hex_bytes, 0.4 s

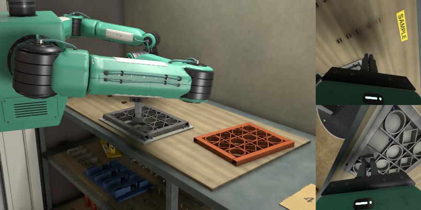R -69 491 1286, -1 100 -1, 10 1 99, 12. L -28 465 1606, 1 100 0, 100 -1 7, 3. Base. Camera 1422, 0 33 94, 100 -1 0

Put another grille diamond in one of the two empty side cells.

80E80B80C800800800DCDCB484480081780B716F0B800800800
